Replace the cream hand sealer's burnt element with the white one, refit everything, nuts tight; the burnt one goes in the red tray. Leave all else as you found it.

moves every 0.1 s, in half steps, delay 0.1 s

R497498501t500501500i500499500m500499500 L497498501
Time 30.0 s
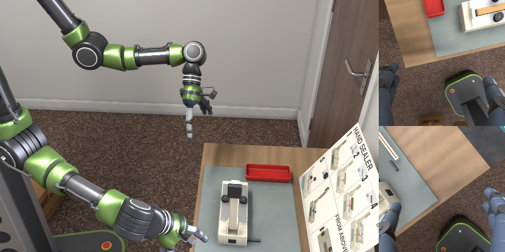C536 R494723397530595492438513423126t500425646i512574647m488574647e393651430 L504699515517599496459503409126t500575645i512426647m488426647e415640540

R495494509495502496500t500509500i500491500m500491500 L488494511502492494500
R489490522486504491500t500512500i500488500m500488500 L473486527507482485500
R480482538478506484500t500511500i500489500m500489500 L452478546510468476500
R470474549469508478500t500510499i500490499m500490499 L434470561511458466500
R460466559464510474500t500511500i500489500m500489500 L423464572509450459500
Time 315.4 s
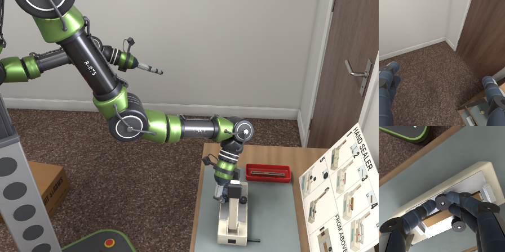C536 R523734462500600500554500584018t500481644i512516646m488517647e456647452 L452681586551557564578500437126t500575645i512426647m488426647e336643517

R498500499501426498500t500498500i500502500m500502500
R498500499501384498500
R500498500501356498500
R500498500498344499500
R500496500498340499500
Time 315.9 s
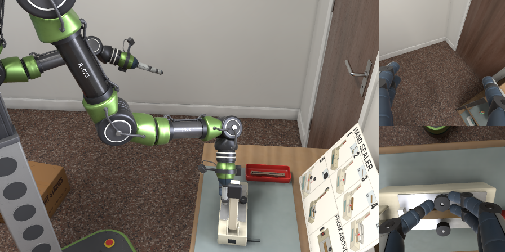C536 R523734462500600501497499600022t500479645i512518647m488519647e448649451 L452681586551557564578500437126t500575645i512426647m488426647e336643517

R500498500499338497500
R500498500499338497500
R500498500499346496500t500501499
R500496500499362496500
R500496500502376494500
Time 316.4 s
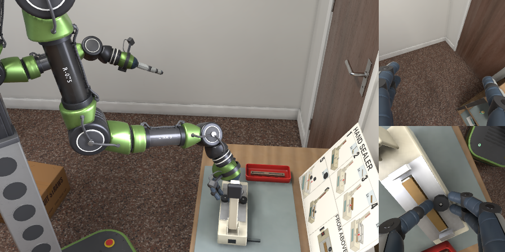C536 R523734462497600500411498545024t500478645i512518647m488519647e432651445 L452681586551557564578500437126t500575645i512426647m488426647e336644517

R502496501502402494500t500502499
R501498498502436494500
R503496499t500503500
Rt500502500
Rt500500501
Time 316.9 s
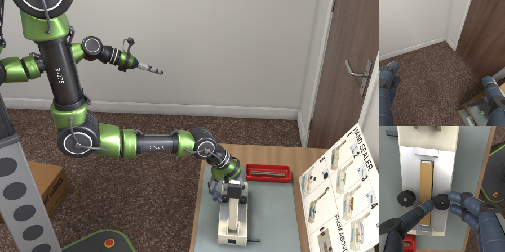C536 R523734462500600500400500493022t500480644i512518647m488519647e426651443 L452681586551557564578500437126t500575645i512426647m488426647e336644517

Rt500499500
hold
Rt500502501i500497500m500496500
R498500499500502500500
R498500499500506500500
R498500499500512500500t500499500
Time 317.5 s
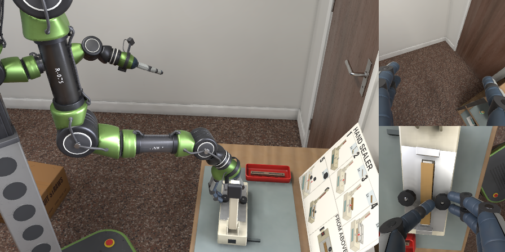C536 R523734462500600500400500494019t500480645i512517647m488517647e426651443 L452681586551557564578500437126t500575645i512426647m488426647e336644517

R498500499500528500500t500504498i500495498m500496498
R498500499500558500500t500509496i500492497m500493497
R498500499500584500500t500511496i500492497m500492497
R498498499500610500500t500511496
R499498497500632500500
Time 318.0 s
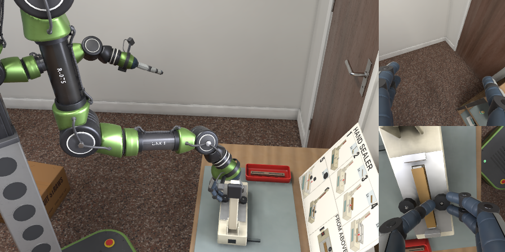C536 R523734462499600500405499532016t500481644i512515646m488514646e428651444 L452681586551557564578500437126t500575645i512426647m488426647e336644517

R499498497498648499500
R499498497498656499500
R496498499498660499500
R496498499498660499500
R496498499497660501500
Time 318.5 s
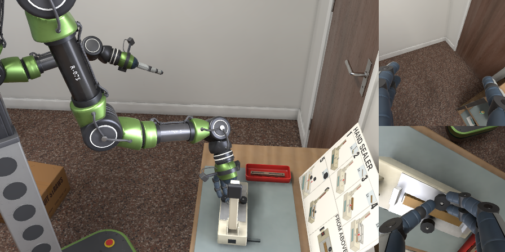C536 R523734462501600501478499597016t500481644i512515646m488514646e443650449 L452681586551557564578500437126t500575645i512426647m488426647e336644517

R496498499499660504500
R496496499499630504500
R496496499499584504500
hold
Rt500508498i500494498m500495498
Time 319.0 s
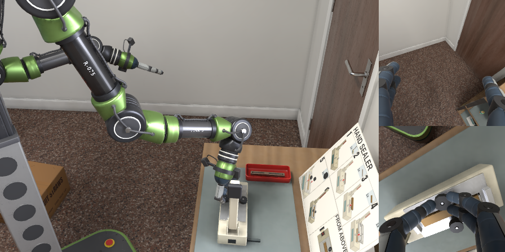C536 R523734462501600500553500585016t500482644i512516646m488515646e455647452 L452681586551557564578500437126t500575645i512426647m488426647e336643517

hold
Rt500506498
Rt500507498m500494498
R498498499500498500500t500503499i500497499m500497499
R496498499500494500500t500499500i500501500m500501500
R497498501500462500500t500498500i500502500m500502500
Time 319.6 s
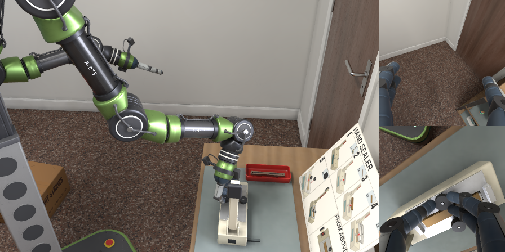C536 R523734462500600500554500584017t500482645i512517646m488516646e456647452 L452681586551557564578500437126t500575645i512426647m488426647e336643517

R497500501500418500500t500497500i500502500m500503500
R498500499500376500500t500498500m500502500
R498498499500352500500
R501498498499342497500
R500496500499340497500
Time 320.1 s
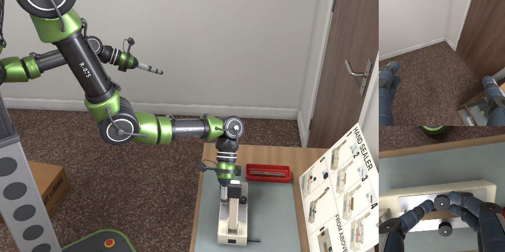C536 R523734462499600501493499600023t500478645i512519647m488519646e444650450 L452681586551557564578500437126t500575645i512426647m488426647e336643517

R498498499499338497500
R498498499499338497500
R501498498499348496500
R501496498499366496500
R503496499502382494500t500502499
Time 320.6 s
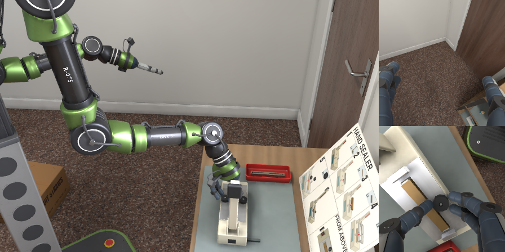C536 R523734462498600500409498541024t500478645i512519647m488519646e429651444 L452681586551557564578500437126t500575645i512426647m488426647e336644517

R502496501502408494500
R502498501502442494500t500503499
hold
R501498498501490498500
Rt500500501
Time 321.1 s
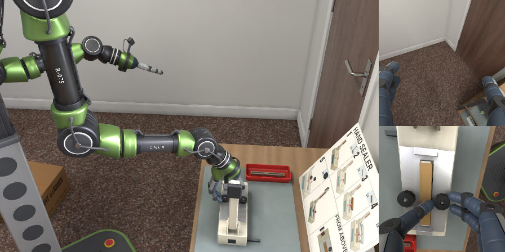C536 R523734463500600500400500494022t500480644i512519647m488519646e426651443 L452681586551557564578500437126t500575645i512426647m488426647e336644517

hold
Rt500499500
hold
Rt500503501i500497500m500497500
R498498499500502500500t500503501
R498498499500506500500i500497500
R498498499500512500500t500501499i500498499
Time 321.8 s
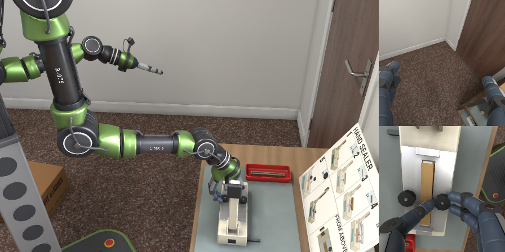C536 R523734462500600500400500493020t500480646i512518647m488517647e426651443 L452681586551557564578500437126t500575645i512426647m488426647e336644517

R498500499500532500500t500506497i500494498m500495498
R498500499500560500500t500510496i500491497m500492497
R498500499500588500500t500511496
R498498499500614500500t500511496m500493498
R498498499500634500500
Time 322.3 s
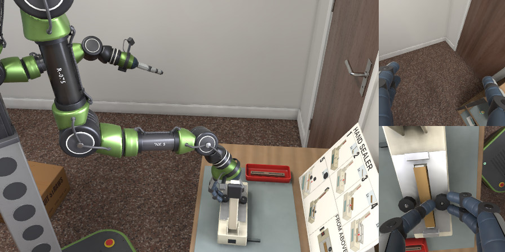C536 R523734462499600500403499526017t500481645i512516646m488515646e429651444 L452681586551557564578500437126t500575645i512426647m488426647e336644517

R497498497498648499500i500492497
R497498497498656499500
R496498499498660499500
R496498499498660499500
R496498499497660501500
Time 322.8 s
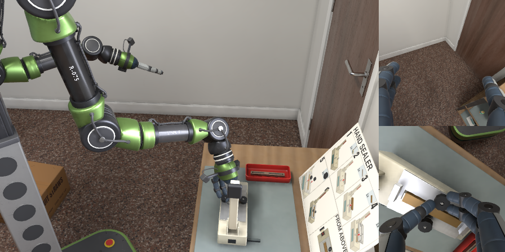C536 R523734462500600501460499591017t500481645i512516646m488515646e440650448 L452681586551557564578500437126t500575645i512426647m488426647e336644517

R496498499499658504500
R496498499499626504500
R496498499499578504500
hold
hold
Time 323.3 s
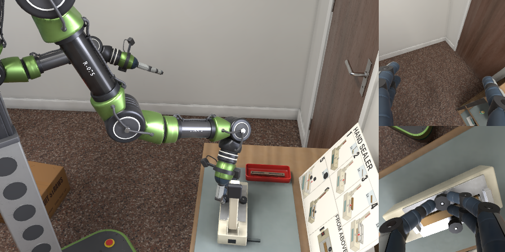C536 R523734462501600500552500586017t500482644i512516646m488515646e455647452 L452681586551557564578500437126t500575645i512426647m488426647e336643517

hold
R496498499500502500500
hold
hold
R497498501500496500500t500509497
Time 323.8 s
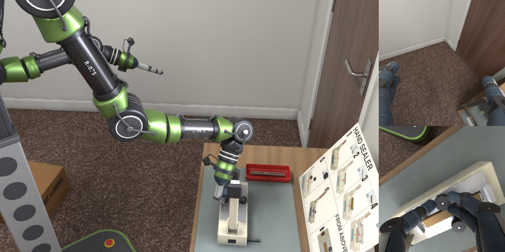C536 R523734462500600500555500584017t500482644i512517646m488516646e456647452 L452681586551557564578500437126t500575645i512426647m488426647e336643517

R497498501500484500500t500504499i500496499m500497499
R497498501500444500500t500499500i500501500m500501500
R498498499500400500500t500498500i500502500m500502500
R498498499500364500500t500498500i500502500m500503500
R498498499500346500500m500502500
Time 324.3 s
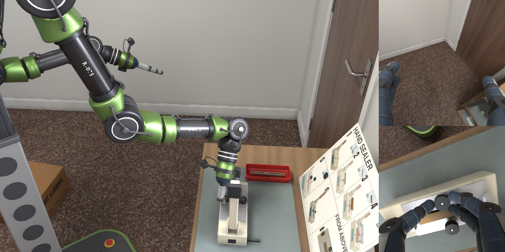C536 R523734462500600501517499599021t500480645i512518646m488518646e450648451 L452681586551557564578500437126t500575645i512426647m488426647e336643517

R498498499498338499500
R500498500499336497500
R503498499499336497500
R503496499499340496500t500501499
R503496499499354496500
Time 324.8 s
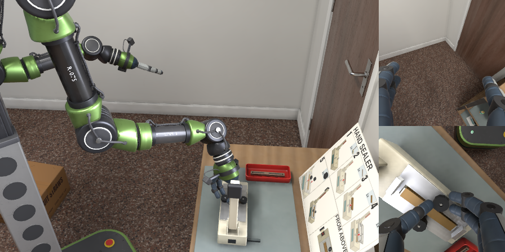C536 R523734462497600500421498561024t500478645i512519647m488519646e433651445 L452681586551557564578500437126t500575645i512426647m488426647e336644517

R500496500502372494500
R500496500502390494500t500502499
R503496499502422494500
R503496499500454494500t500502500
Rt500503500
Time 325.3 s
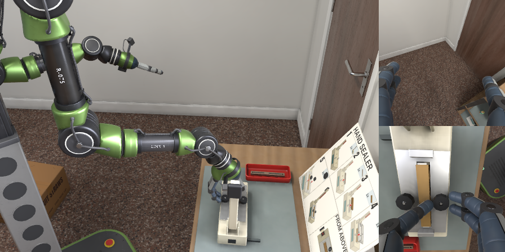C536 R523734462499600500400499496023t500479644i512519647m488519646e426651443 L452681586551557564578500437126t500575645i512426647m488426647e336644517

hold
Rt500501500
hold
Rt500498501i500497500m500497500
R498500499502502501500t500501500i500497499
R498500499502504501500t500506498i500494498m500494498
R498500499500510500500t500509497i500494497m500493497
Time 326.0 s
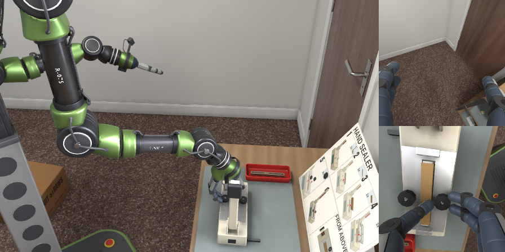C536 R523734462500600500400500493021t500479645i512517646m488517647e426651443 L452681586551557564578500437126t500575645i512426647m488426647e336644517

R500498500500516500500i500494498
R498498499499542502500t500508498m500493498
R498498499500572500500
R498498499500598500500
R498498499500622500500t500509497i500495499m500493498
